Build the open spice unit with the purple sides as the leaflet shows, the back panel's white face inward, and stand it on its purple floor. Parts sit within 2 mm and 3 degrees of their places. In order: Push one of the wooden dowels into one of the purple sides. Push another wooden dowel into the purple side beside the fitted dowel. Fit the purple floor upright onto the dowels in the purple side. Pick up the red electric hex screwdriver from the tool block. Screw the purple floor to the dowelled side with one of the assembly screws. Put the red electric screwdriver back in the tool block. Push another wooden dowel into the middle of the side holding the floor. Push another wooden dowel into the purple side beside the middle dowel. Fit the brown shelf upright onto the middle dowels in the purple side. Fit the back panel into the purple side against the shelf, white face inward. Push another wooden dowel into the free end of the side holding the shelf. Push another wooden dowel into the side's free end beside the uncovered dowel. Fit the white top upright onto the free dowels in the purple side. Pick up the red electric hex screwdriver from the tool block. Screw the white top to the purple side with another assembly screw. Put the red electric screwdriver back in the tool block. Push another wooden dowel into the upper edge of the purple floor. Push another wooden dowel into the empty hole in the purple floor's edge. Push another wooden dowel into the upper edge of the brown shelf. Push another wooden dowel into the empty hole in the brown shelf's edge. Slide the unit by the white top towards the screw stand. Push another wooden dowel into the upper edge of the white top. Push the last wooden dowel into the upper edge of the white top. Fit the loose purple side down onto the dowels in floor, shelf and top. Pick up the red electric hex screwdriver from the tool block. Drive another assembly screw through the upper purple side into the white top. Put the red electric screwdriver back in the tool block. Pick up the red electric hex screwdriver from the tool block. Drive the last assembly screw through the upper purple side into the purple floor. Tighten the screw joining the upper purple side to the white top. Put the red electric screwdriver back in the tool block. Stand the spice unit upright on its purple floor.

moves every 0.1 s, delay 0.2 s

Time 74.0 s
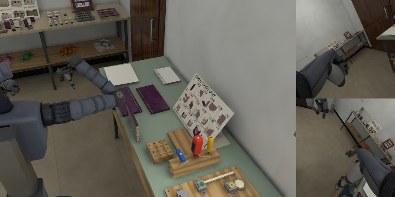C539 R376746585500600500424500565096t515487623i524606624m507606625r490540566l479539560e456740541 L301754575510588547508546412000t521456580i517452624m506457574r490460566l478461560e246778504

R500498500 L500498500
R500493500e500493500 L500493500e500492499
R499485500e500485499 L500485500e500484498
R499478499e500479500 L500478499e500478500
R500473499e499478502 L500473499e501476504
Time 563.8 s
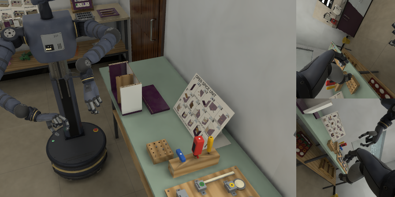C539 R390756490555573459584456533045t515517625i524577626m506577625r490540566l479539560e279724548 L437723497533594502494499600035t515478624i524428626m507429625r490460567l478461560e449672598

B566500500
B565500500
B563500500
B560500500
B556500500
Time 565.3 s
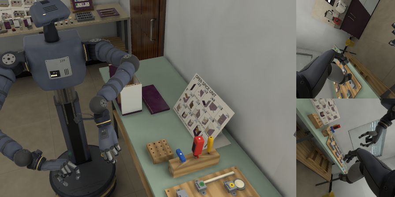C539 R418756419554573459584456533045t515517625i524577626m506577625r490540566l479539560e307724475 L465723426533594503494499600035t515478624i524428626m507429625r490460567l478461560e478672525

B500500517
B499500524
L503501500 B500500530
R502500501 B500500536
B500500543
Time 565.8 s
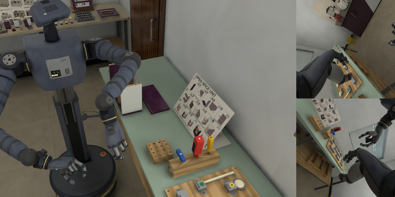C539 R426756423557573462582456537045t515517625i524577626m506577625r490540566l479539560e312724473 L473723432533594504489499599035t515478624i524428626m507429625r490460567l478461560e480672529

B500500549
B500500554
L501500501 B500500558
B500500563
R501499501 L501500501 B500500568
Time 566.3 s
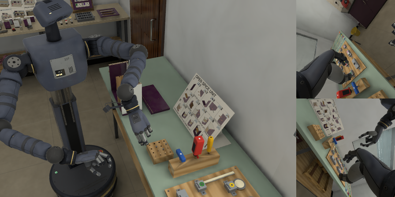C539 R451756434562573471575456549045t515517625i524577626m506577625r490540566l479539560e332724465 L495723450532594509474499596035t515478624i524428626m507429625r490460567l478461560e488672549

L501499501 B500500572
B500500575
R500500501 B500500578
L500500501 B500500581
B500500583
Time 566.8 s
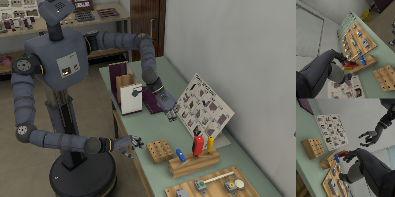C539 R490756463568573490558456569045t515517625i524577626m506577625r490540566l479539560e364724459 L529723492528594518447499585035t515478624i524428626m507429625r490460567l478461560e493672581

B500500584
B500500585
B500500586
B500500586
B500500585
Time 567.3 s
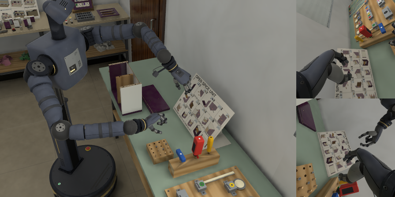C539 R522756507568573511534456583045t515517625i524577626m506577625r490540566l479539560e402724464 L549723546521594526423499564035t515478624i524428626m507429625r490460567l478461560e488672619

B500500583
B500500581
B500500579
B500500576
B500500573
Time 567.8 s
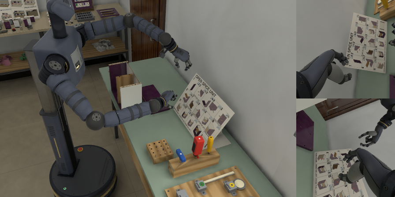C539 R538756558561573531507456590045t515517625i524577626m506577625r490540566l479539560e438724480 L552723604512594531407499538035t515478624i524428626m507429625r490460567l478461560e471672655

B500500569
L499499499 B500500564
B500500559
B500500554
B500500549
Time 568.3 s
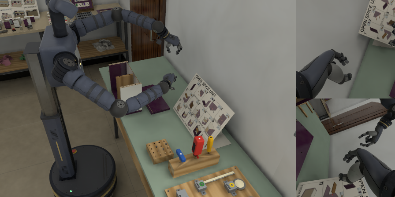C539 R539756603551573546483456588045t515517625i524577626m506577625r490540566l479539560e463724502 L541723651503595533401499512035t515478624i524428626m507429625r490460567l478461560e449672680

L500500499 B500500544
R500500499 B500500538
R500500498 L500500499 B500500531
B500500524
L501499498 B500500517
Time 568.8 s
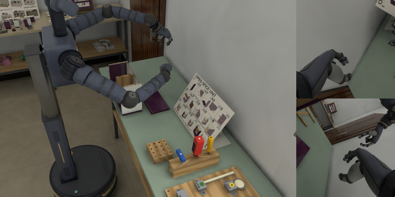C539 R533756631542573554469456584045t515517625i524577626m506577625r490540566l479539560e476724520 L527723678498594533400499496035t515478624i524428626m507429625r490460567l478461560e431672692

R500499498 L501499497 B500500511
hold
L500500499
hold
R500500500
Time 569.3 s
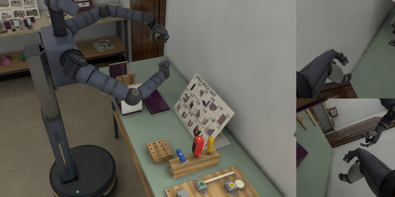C539 R531756638540573556465456583045t515517625i524577626m506577625r490540566l479539560e480724526 L523723685496594533400499491035t515478624i524428626m507429625r490460567l478461560e425672695

hold
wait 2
R500504500e500504500 L500504500e500504500
R500512500e500512500 L500512500e500512500
R500520500e500520500 L500520500e500520500
R500525500e499524500 L500525500e500524500
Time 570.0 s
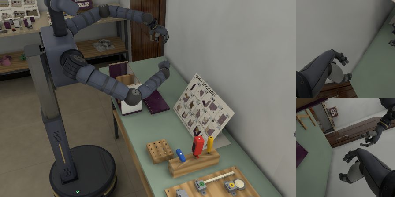C539 R531756638540573556465456583045t515517625i524577626m506577625r490540566l479539560e480725526 L523723685497594533400499491035t515478624i524428626m507429625r490460567l478461560e425673695

R500527500e498525501 L500527500e500525501
R500523500e499522501 L500523500e500522500
R499520500e500520500 L500520500e500520500
R499519500e500520500 L499519500e500519500
R500520500e500520500 L499519500e500520500
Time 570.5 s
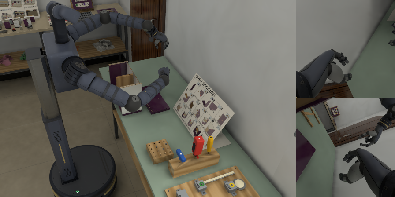C539 R531769638540573556465456583045t515517625i524577626m506577625r490540566l479539560e479737527 L523736685496594533400499491035t515478624i524428626m507429625r490460567l478461560e425685695

R500517500e501519499 L500516500e500519500
R500511500e502514498 L500511500e500514499
hold
hold
hold
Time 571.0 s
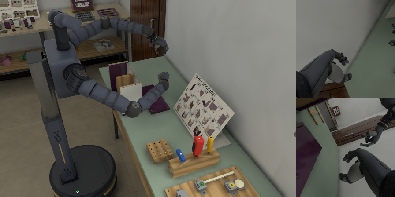C539 R531778638540573556465456583045t515517625i524577626m506577625r490540566l479539560e479747526 L523745685496594533400499491035t515478624i524428626m507429625r490460567l478461560e425695695

hold
hold
Ri500501500
Rt500494501i500508501m500504501r500499503 L500500500
Rt500484501i499518501m499513502r500498520l502496511
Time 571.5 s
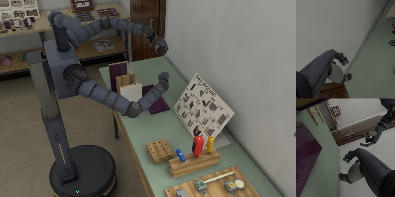C539 R531778638540573556465456583045t515517625i524577626m506577625r490540566l479539560e480747526 L523745685497594533400499491035t515478624i524428626m507429625r490460567l478461560e425695695

Rt500476499i498521500m498523501r498519547l500507536
Rt500478497i497518498m498524499r498553552l495538547
Ri498512497m499517498r498566533l491566530
Rr500543510l493552510
Rr500520498l498529495
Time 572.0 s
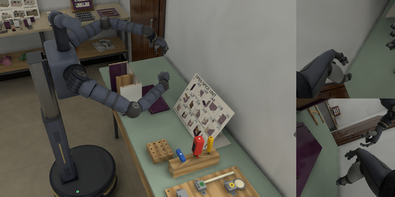C539 R531778638540573556465456583089t515495625i522599626m505598627r488556613l478546596e480747526 L523745685496594533400499491035t515478624i524428626m507429625r490460567l478461560e425695695

Rr500509498l500511495
hold
hold
hold
hold
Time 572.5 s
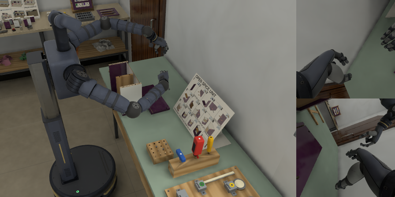C539 R531778638540573556465456583096t515488623i521605624m504606625r488606622l472603603e480747526 L523745685496594533400499491035t515478624i524428626m507429625r490460567l478461560e425695695

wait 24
R509484486500507500500t500513501i500488501m500493500r500493500l500495503
R518469473500513500500t500518501i500483501m500488500r500488500l501491505
R521462466500516500500t500516501i500485501m500488500r500488500l501491504
R520464467500516500500t500507500m500488500r500488500l501491504e506455470
R521464469500516500500t500508500i500495500m500498500r500491500l500493503
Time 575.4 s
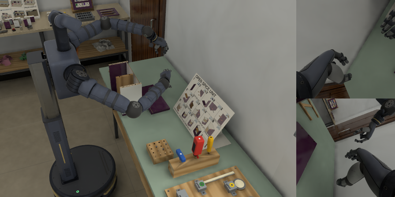C539 R537770631546573550475456586077t515502624i521592625m504597625r488598622l472598606e481742520 L523745685496594533400499491035t515478624i524428626m507429625r490460567l478461560e425695695

R521464470500516500500t500501500i500499500m500498500r500498500
R520465470500515501500m500496500r500498500
R521464469501516501500
R522464468500517500500
R522463468500517500500
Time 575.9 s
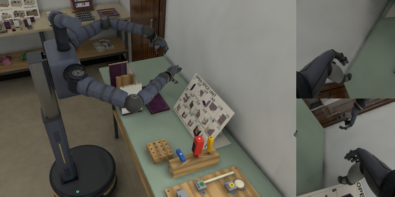C539 R548751613559573535501456590065t515508624i521587625m504589625r488589622l472589609e482719507 L523745685496594533400499491035t515478624i524428626m507429625r490460567l478461560e425694695

R521465468501517501500
R520467467501517501500
R516474466502518501500
R512482466503518502500
R508490466504518504500
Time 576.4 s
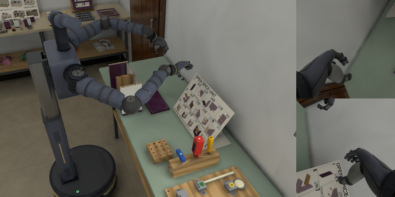C539 R560732595566573516530455584065t515507624i521587625m504587625r488588622l472589609e479717500 L523745685496594533400499491035t515478624i524428626m507429625r490460567l478461560e425694695

R506495467505518504500
R503499469505517504500
R501502469505517504500
R500503469506517505500e494499491
R501503469506518505500e494498491
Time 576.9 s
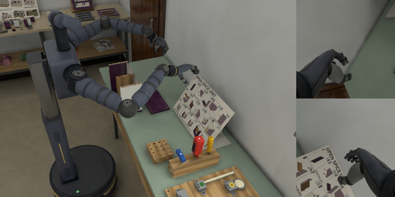C539 R564728578564577502556452568065t515507624i521587625m504587625r488588622l472589609e476717495 L523745685496594533400499491035t515478624i524428626m507429625r490460567l478461560e425694695

R501502469506517504500
R501503469506517505500
R501504468506517505500
R500503469506517505500
R500503469506517505500
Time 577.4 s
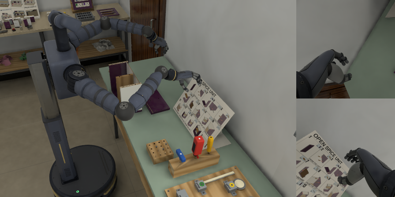C539 R564730559555583491579452537065t515507624i521587625m504587625r488588622l472589609e473717490 L523745685496594533400499491035t515478624i524428626m507429625r490460567l478461560e425695695

R501503468505518505500
R501503468505518504500
R501503469506517504500
R501503469506517505500
R501503468506517505500e499494498
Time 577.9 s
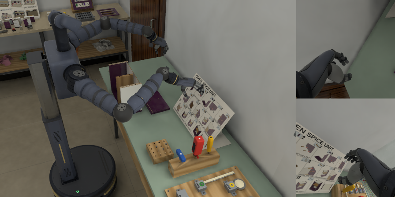C539 R564732541543589484590457504065t515507624i521587625m504587625r488588622l472589609e471718487 L523745685496594533400499491035t515478624i524428626m507429625r490460567l478461560e425695695

R501502468506517505500
R501503467506517505500
R501503468506517504500
R501503468505517504500
R501503468505517505500
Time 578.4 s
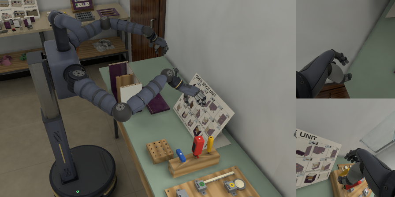C539 R565734524529594484590467471065t515507624i521587625m504587625r488588622l472589609e470716486 L523745685497594533400499491035t515478624i524428626m507429625r490460567l478461560e425695695

R501503468506517505500
R501503468506517505500
R501503467506518505500
R501503467506518504500
R501503467506517504500
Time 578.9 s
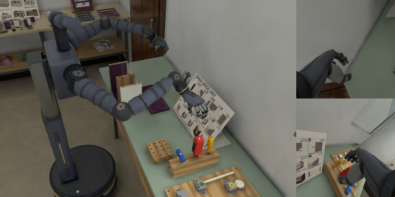C539 R565736508517598487579478443065t515507624i521587625m504587625r488588622l472589609e471716487 L523745685496594533400499491035t515478624i524428626m507429625r490460567l478461560e425695695

R501503468505517505500
R501503467505517505500
R501504467506517504500
R501505468506516504500
R500513478504512503500
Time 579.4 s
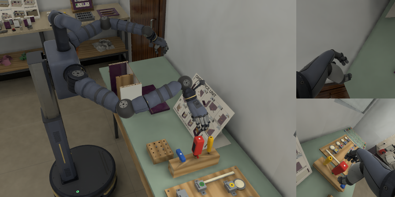C539 R565738489504600495555494417065t515507624i521587625m504587625r488588622l472589609e474714491 L523745685497594533400499491035t515478624i524428626m507429625r490460567l478461560e425695695

R500521488501506501500e501503501
R500517496500502500500e500502498
R500506498500501500500
hold
hold
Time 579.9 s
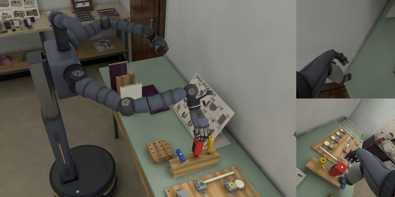C539 R566745481500600500542500409065t515507624i521587625m504587625r488588622l472589609e476714494 L523745685496594533400499491035t515478624i524428626m507429625r490460567l478461560e425695695

hold
hold
hold
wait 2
R501507499500507500500
R504516497500513500500
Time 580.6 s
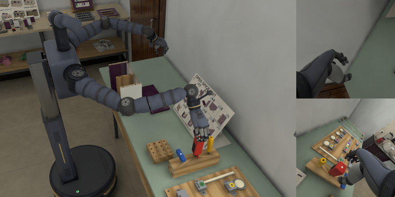C539 R566745481500600500542500409065t515507624i521587625m504587625r488588622l472589609e476714494 L523745685496594533400499491035t515478624i524428626m507429625r490460567l478461560e425694695

R505521497499513500500
R504522498499510500500
R501522498500506500500
R500523499
R499523499
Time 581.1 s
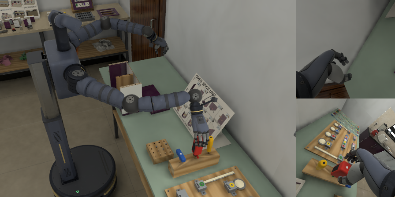C539 R568755480500600500525500403065t515507624i521587625m504587625r488588622l472589609e480715501 L523745685496594533400499491035t515478624i524428626m507429625r490460567l478461560e425694695

R499522500
R500514500
hold
hold
Rt500505500i500495500m500496500r500496500l500498500
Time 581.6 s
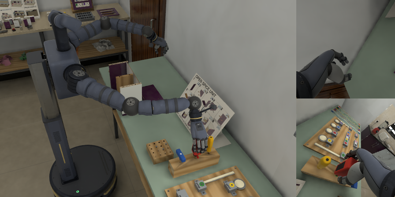C539 R567765479500600500524500403065t515507624i521587625m504587625r488588622l472589609e480720502 L523745685496594533400499491035t515478624i524428626m507429625r490460567l478461560e425694695

Rt500506500m500495500r500495500l500497500
Ri500495500r500495500l500497500
Rt500505500i500495500m499495500r500495500l500496500
Rt500504500i500495500m499495500r500495500l500496500
Rt500504500i500495500m500495500r500495500l500496500
Rt500504500i500495500m500495500r500495500l500496500
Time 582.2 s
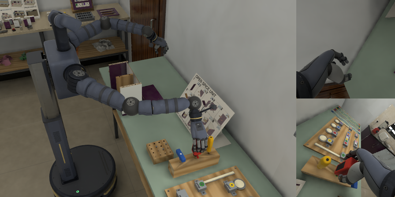C539 R567765479500600500524500403053t515513624i521581625m504582625r488582622l473585609e480720502 L523745685496594533400499491035t515478624i524428626m507429625r490460567l478461560e425694695

Ri500495500m500495500r500495500l500496500
Rt500504500i500495500m500495500r500495500l500496500
Ri500495500m500495500r500495500l500496500
Rt500499500i500495500m500498500r500495500l500496500
Rt501510499i500496499m500498499r500495500l500493500
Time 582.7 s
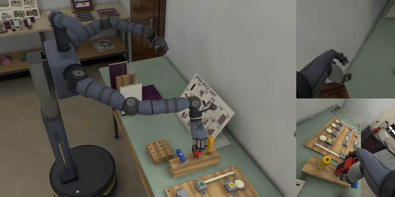C539 R567765479500600500524500403040t515518624i521573625m504574625r488574622l473578609e480720502 L523745685496594533400499491035t515478624i524428626m507429625r490460567l478461560e425694695

Rt503531492i500487497m500493498r500497499
Rt505549480i500478493m501488496r500494498
R500498500t505551476i499474491m501486495r500492498
R500491500t505551475i499470489m501483494r500493498l500498500
R500481500l500497500
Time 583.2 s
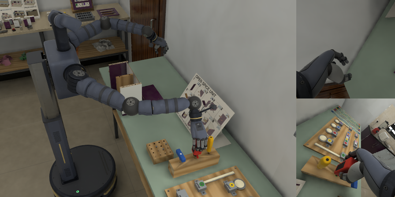C539 R567765479500600500524500403036t516521624i521571625m504572625r488572622l472570609e480720502 L523745685496594533400499491035t515478624i524428626m507429625r490460567l478461560e425694695

R499468501r501492498
R498458501r501493498
R499455501
R498458501500499500500
R491466505500493500500
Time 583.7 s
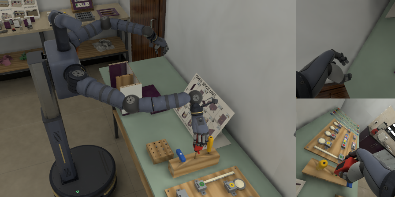C539 R568756479500600500524500403035t517521624i521572625m504571625r487571622l472567610e481715502 L523745685496594533400499491035t515478624i524428626m507429625r490460567l478461560e425694695

R483474508499485500500e480499465
R478478509499482500500
R476478510500481501500t502550475
R477478511501481501500
R478478512501481500500
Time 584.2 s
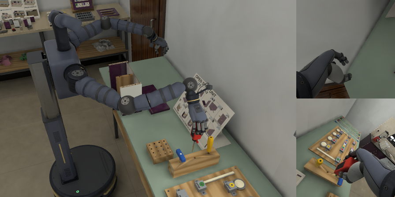C539 R562736482500600499540499409035t517521624i521572625m504571625r488571621l472567610e475711492 L523745685496594533400499491035t515478624i524428626m507429625r490460567l478461560e425694695

R478478511500481500500
R478479510500481500500
R478481510501482501500
R478484510501482501500
R478488511500481500500
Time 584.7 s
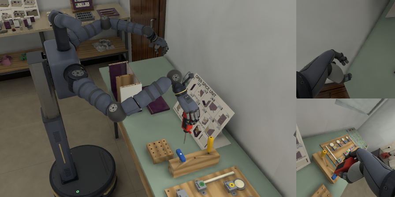C539 R550725487500600499570499428035t516521624i521572625m504571625r488571621l472567610e463710479 L523745685496594533400499491035t515478624i524428626m507429625r490460567l478461560e425694695

R479493511500481500500
R479498511500482500500
R479503510500482500500
R478508510501481501500
R478512510501481501500
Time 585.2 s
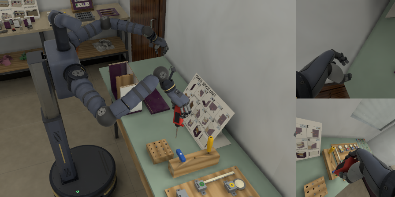C539 R540720492500600499588500453035t516521624i521572625m504571625r488571621l472567610e453709470 L523745685496594533400499491035t515478624i524428626m507429625r490460567l478461560e425694695

R478516510500482500500
R478519510500482500500e469495487
R478520510501482500500t501550475e471496489
R479520510501482500500
R479520511500481500500
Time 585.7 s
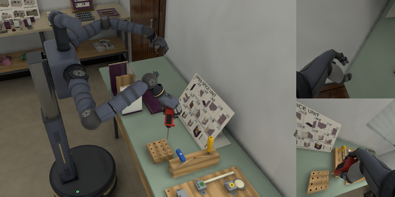C539 R527728498500600499599500489035t516521624i521572625m504571625r488571621l472567610e437706462 L523745685496594533400499491035t515478624i524428626m507429625r490460567l478461560e425695695

R478521510500481501500
R479522510500483500500
R482523509500485500500
R488523505500490500500
R495521502
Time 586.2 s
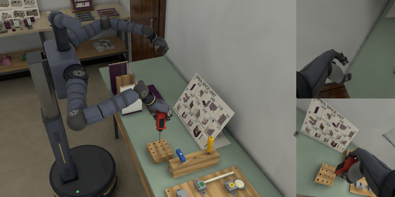C539 R516740503500600499597500523035t514521624i521571625m504572625r488572622l472567610e423703458 L523745685496594533400499491035t515478624i524428626m507429625r490460567l478461560e425694695

R499512500
R500503500
R500499500500500500500
hold
hold
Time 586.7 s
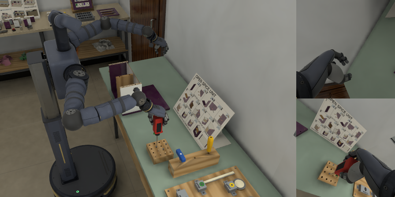C539 R513749505500600500595500532035t514521624i521571625m504572625r488572622l472567610e420702458 L523745685496594533400499491035t515478624i524428626m507429625r490460567l478461560e425694695

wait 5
R499500503
R499501506
R499501505
R499500502
R499500500t504550475r501492498
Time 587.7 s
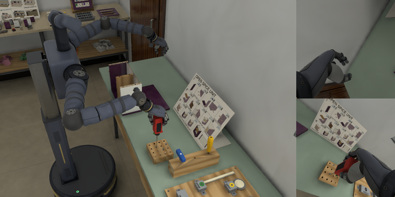C539 R513750506500600500595500532035t514521624i521571625m504572625r488572622l472567610e420702458 L523745685496594533400499491035t515478624i524428626m507429625r490460567l478461560e425694695

R499500500
R500500500
R500500500
R500500501
R499501501
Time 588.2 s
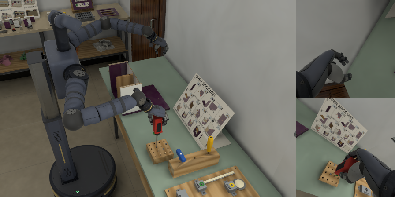C539 R513751506500600500595500532035t514521624i521571625m504572625r488572622l472567610e420702458 L523745685496594533400499491035t515478624i524428626m507429625r490460567l478461560e425694695

hold
R499501500
R499502500
R499503500
R500503500
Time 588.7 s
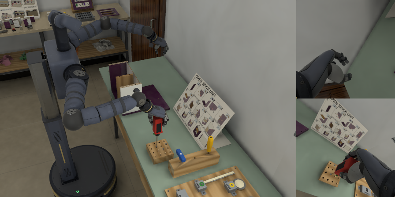C539 R513752506500600500595500532035t514521624i521571625m504572625r488572622l472567610e420702458 L523745685496594533400499491035t515478624i524428626m507429625r490460567l478461560e425694695

R500503500
R500502500
R501502499
R502502499
hold
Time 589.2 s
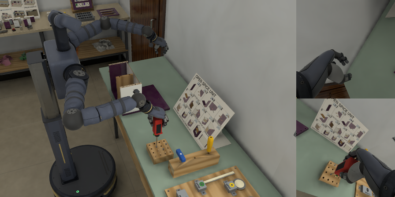C539 R513753506500600500595500532035t514521624i521571625m504572625r488572622l472567610e420702458 L523745685497594533400499491035t515478624i524428626m507429625r490460567l478461560e425694695

Rt505550475m500483494
R499502500
R498502500
R498502500
R498502501
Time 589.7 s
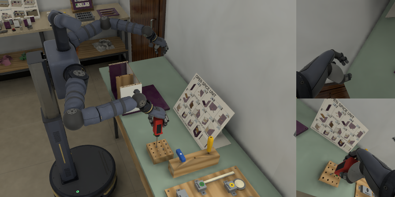C539 R513753506500600500595500532035t515521624i521571625m504572625r488572622l472567610e421702458 L523745685497594533400499491035t515478624i524428626m507429625r490460567l478461560e425694695

R498502501
hold
R500502499
R501502498
hold
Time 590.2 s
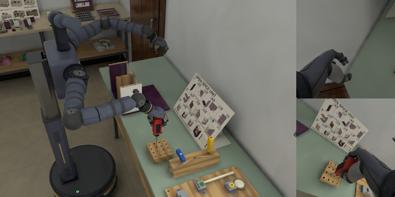C539 R512753507500600500595500532035t515521624i521571625m504572625r488572621l472567610e420702458 L523745685497594533400499491035t515478624i524428626m507429625r490460567l478461560e425694695

R501498499
R500493500
R501487500
R500482500
R499480501
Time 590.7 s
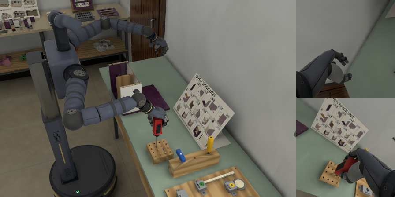C539 R513752506500600500595500532035t515521624i521571625m504572625r488572621l472567610e420702458 L523745685496594533400499491035t515478624i524428626m507429625r490460567l478461560e425694695

R499479501
R500479500
R500480500
R499480500e503505500
R499480500
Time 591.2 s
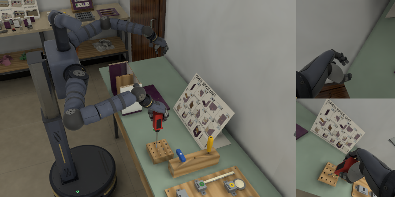C539 R513744506500600500595500532035t515521624i521571625m504572625r488572621l472567610e421702458 L523745685496594533400499491035t515478624i524428626m507429625r490460567l478461560e425694695

R499487501
R500495501
hold
hold
hold
